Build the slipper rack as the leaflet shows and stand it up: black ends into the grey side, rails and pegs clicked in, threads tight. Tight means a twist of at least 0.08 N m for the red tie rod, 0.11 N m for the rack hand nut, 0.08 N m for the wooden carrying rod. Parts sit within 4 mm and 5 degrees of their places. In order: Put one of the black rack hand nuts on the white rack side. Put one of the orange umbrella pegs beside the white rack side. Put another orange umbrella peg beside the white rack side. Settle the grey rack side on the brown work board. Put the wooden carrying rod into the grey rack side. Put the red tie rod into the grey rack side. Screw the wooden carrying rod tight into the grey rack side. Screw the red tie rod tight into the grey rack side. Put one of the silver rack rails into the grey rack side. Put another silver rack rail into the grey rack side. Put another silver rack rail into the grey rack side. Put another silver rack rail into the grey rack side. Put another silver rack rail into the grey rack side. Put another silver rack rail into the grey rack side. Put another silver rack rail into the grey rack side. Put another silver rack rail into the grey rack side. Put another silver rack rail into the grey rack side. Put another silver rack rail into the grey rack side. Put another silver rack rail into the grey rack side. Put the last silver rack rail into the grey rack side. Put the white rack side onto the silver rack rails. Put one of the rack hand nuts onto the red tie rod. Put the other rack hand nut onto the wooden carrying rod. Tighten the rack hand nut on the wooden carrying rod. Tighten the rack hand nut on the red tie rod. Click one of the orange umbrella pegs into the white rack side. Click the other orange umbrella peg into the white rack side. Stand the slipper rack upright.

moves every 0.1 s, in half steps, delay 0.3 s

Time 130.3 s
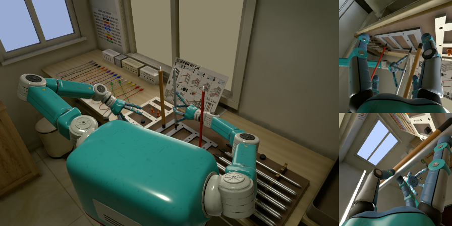C537 R504685510417500556444500417006t500490622i594500610m500510622r406500611e570667413 L450686489575565487444572541126t500573623i573500623m500427623r427500623e359619455

R499506498
R499502498
hold
R499498498
hold
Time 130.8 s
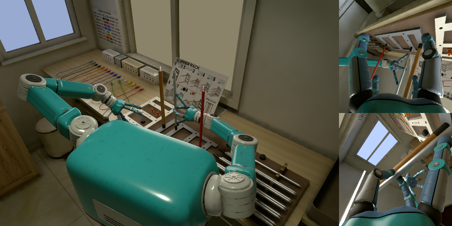C537 R505688510417500556444500417006t500490622i594500611m500510622r406500611e568668413 L450686489575565487444572541126t500573623i573500623m500427623r427500623e359619455

Rt500525481m500465467
R499504498
R499510498
R499512498
R497518499
R499522498
R497524499
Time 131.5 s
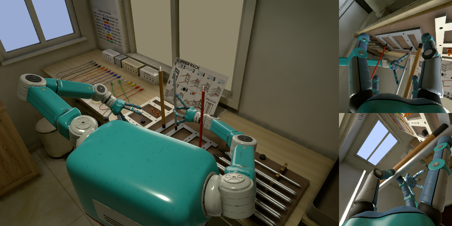C537 R504688509417499556444500417006t500490622i594500611m500510622r406500611e568669413 L450686489575565487444572541126t500573623i573500623m500427623r427500623e359619455

Rt500526480i495500504m500466469
Rt500521486i496500503m500472478r504500503
R499516498t500508496i499500501m500489494r501500501
R499510498t500499500i501500500m500501500r501500500
R497504499t500498500m500502500
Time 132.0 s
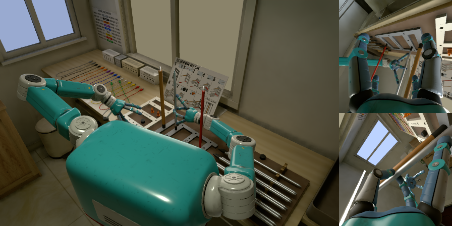C537 R504689510417500556444500417006t500490622i594500611m500509622r406500611e567669413 L450686489575565487444572541126t500573623i573500623m500427623r427500623e359619455

R501494497t500497500m500503500r501500501
R511490490t500496499m500503499r501500501
R527494480503498497500m500503499
R550502472511492490500t500498500m500503500r498500498
R571506467519486481500i502500498m500503501r498500498
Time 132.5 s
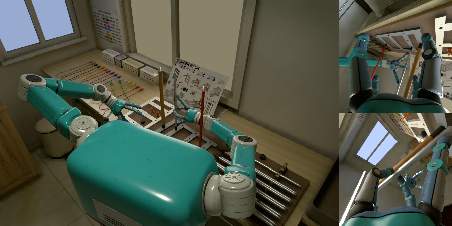C537 R505689509417500556444500417012t500486623i594500611m500512623r407500612e568669412 L450686489575565487444572541126t500573623i573500623m500427623r427500623e359619455

R586508462530476469500t500499501i503500497r497500497e539474489
R598510458537470460500m500502501e532468493
R603512454540466457500e520472497
R600514451540462455500i502500498
R593512449539462453500
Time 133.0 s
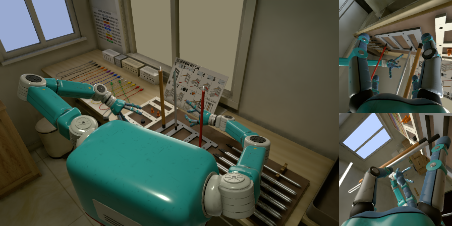C537 R523691501411507545458525413019t500484623i593500611m500516623r405500610e579666408 L450686489575565487444572541126t500573623i573500623m500427623r427500623e359619455

R583512446537460454500t500496500m500504500
R578512444535458454500i502500498
R568512445534456457500i502500498
R562514447532454457500
R555514450530454458500i502500498
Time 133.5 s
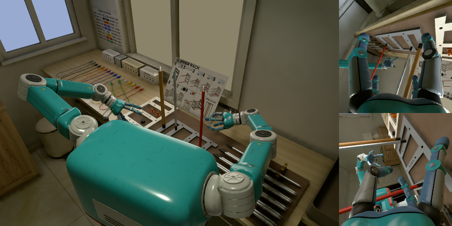C537 R549696487408535520508565424023t500482623i592500612m500518623r404500609e584659408 L450686489575565487444572541126t500573623i573500623m500427623r427500623e359619455

R553514450529452461500
R551514451527450461500i503500497
R548518454527450461500
R548518456527450461500
R549518458526448464500e526458478
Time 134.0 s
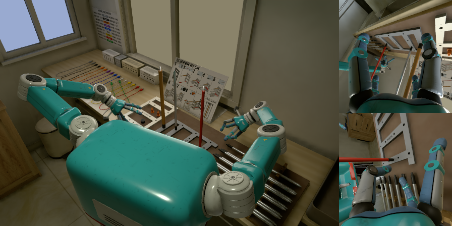C537 R566701473425566497561569461028t500479623i590500614m500521623r404500609e589650406 L450686489575565487444572541126t500573623i573500623m500427623r427500623e359619455

R550518460524446464500
R550520462523446463500
R551520464524446464500
R551520464524446464500
R549520464524446464500
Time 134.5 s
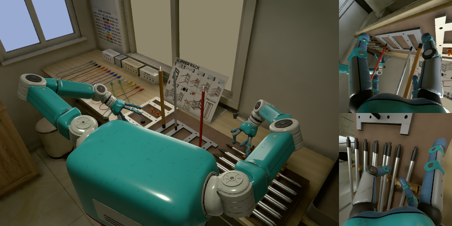C537 R581708461458590487589544515028t500479623i590500614m500521623r404500609e597640400 L450686489575565487444572541126t500573623i573500623m500427623r427500623e359619455

R542518469521452469500
R535516473517460475500
R525510481511472482500
R513504489505484490500
R504500494503494497500
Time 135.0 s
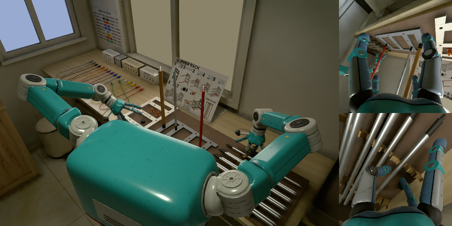C537 R595715452493600496578508562028t500479623i590500614m500521623r404500609e605632390 L450686489575565487444572541126t500573623i573500623m500427623r427500623e359619455

hold
hold
hold
hold
hold
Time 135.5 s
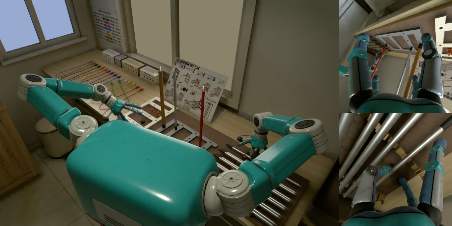C537 R598716450500600500571500570028t500479623i590500614m500521623r404500609e607630387 L450686489575565487444572541126t500573623i573500623m500427623r427500623e359619455

hold
R500506500
R500516500
R500528500e495514510
R499532498
R499526498
R499518498t500505500i507500494m500496500
R499508498i506500495m500495500
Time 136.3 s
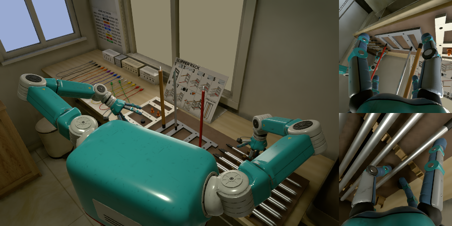C537 R598720450500600500571500570028t500479623i590500614m500521623r404500609e606632388 L450686489575565487444572541126t500573623i573500623m500427623r427500623e359619455

Rt500505500m500495500
Rt500506500m500494500
Rt500505500m500494500
R499500498t500505500m500494500
Rt500506500m500494500
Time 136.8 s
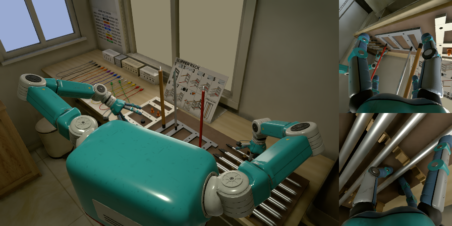C537 R598725450499600500571500570020t500484623i595500609m500517623r404500608e606635389 L450686489575565487444572541126t500573623i573500623m500427623r427500623e359619455

Rt500504500m500494500
Rt500506497m500492496
Rt500516489i497500502m500477484r503500503
Rt500525480i495500505m500466469r505500504
Rt500526478i493500506m500464466
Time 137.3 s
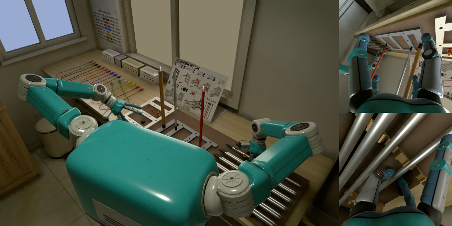C537 R598725450499600500571500570008t500490624i597500608m500511624r403500608e606635389 L450686489575565487444572541126t500573623i573500623m500427623r427500623e359619455

Rt500527479i492500507m500464466
R500488500t500526480i493500506r505500504
R500476500
R500468500i493500506r506500505
R499464498i492500507
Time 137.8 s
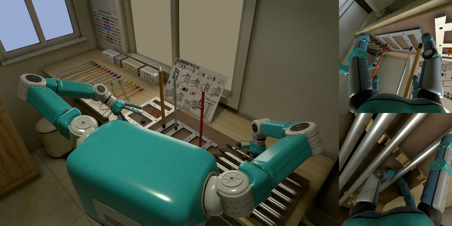C537 R598725450499600500571500570004t500492622i597500608m500509623r402500607e606635389 L450686489575565487444572541126t500573623i573500623m500427623r427500623e359619455

R499468498
R500474500
R500484500
R499492498
hold
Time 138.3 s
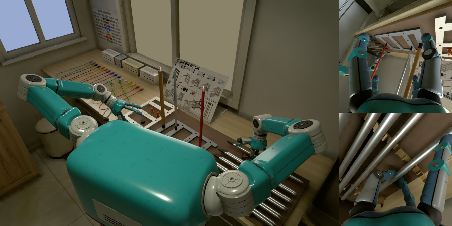C537 R598718450500600500571500570004t500492623i596500609m500509623r402500607e606631387 L450686489575565487444572541126t500573623i573500623m500427623r427500623e359619455

hold
R487488505494514508500
R473478509487528517500
R464470512479540526500
R460464514476546534500
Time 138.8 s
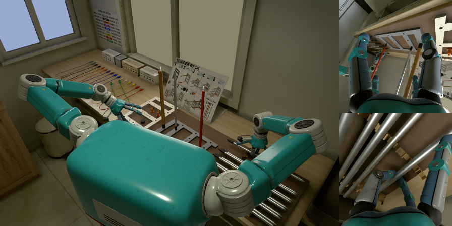C537 R598716450499600499572501569004t500492623i596500609m500509623r402500607e607630387 L450686489575565487444572541126t500573623i573500623m500427623r427500623e359619455

R457460517472550537500
R455460517472552537500
R456462519473552539500
R458462521471550539500
R459462522471548539500
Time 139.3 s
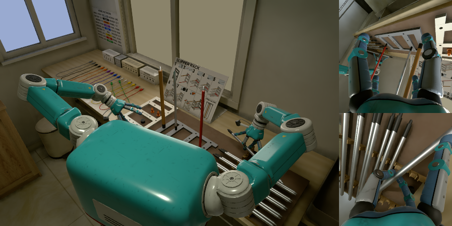C537 R587707454467593485588536531004t500492623i596500609m500509623r402500607e603634393 L450686489575565487444572541126t500573623i573500623m500427623r427500623e359619455

R460462524471546539500
R460464526469546540500
R461466528470544542500
R464468531470542542500
R464468538468542543500
